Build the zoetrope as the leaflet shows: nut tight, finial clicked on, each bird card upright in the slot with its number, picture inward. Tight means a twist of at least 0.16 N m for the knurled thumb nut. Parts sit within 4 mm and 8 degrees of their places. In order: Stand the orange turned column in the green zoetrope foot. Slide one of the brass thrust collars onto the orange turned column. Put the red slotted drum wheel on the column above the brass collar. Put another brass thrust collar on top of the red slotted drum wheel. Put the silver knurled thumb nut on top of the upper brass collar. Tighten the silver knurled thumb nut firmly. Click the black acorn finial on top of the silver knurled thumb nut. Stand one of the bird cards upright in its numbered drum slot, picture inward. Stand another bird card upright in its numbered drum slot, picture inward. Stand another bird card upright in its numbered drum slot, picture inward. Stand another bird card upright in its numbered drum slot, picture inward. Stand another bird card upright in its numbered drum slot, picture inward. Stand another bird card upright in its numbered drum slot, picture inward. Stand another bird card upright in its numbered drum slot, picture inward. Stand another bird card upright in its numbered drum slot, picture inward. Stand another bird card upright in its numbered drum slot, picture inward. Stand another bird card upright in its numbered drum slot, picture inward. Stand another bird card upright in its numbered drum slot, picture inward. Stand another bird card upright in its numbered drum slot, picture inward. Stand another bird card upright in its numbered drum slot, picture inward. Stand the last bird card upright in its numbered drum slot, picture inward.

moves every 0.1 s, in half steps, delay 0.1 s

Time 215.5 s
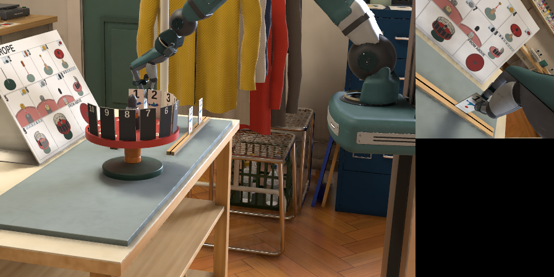C516 R456604729502600506405500532000t516538624i517551626m506544569e551503691

R484416450499492503500
R473438425498488501500
R467462408496486501500
R463482398497486503500
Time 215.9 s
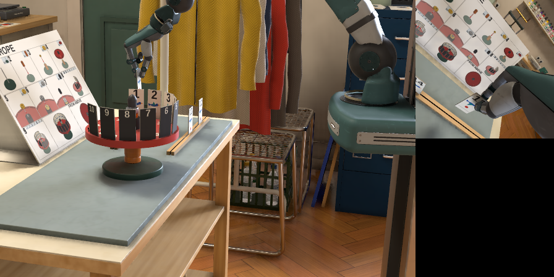C516 R451591716500600505403499525000t515538624i517551626m506544569e554499684

R464490394497484503500
R463492392497484503500
R461492393497484503500
R461492393497486503500
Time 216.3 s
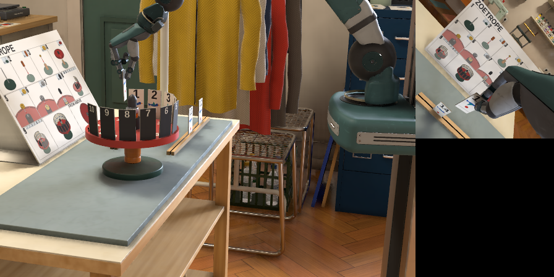C516 R444589697498600504401497516000t515538624i517551626m506544569e553499680

R463494392497486503500
R463494390495486504500
R463494392497486503500
R463492392497486503500
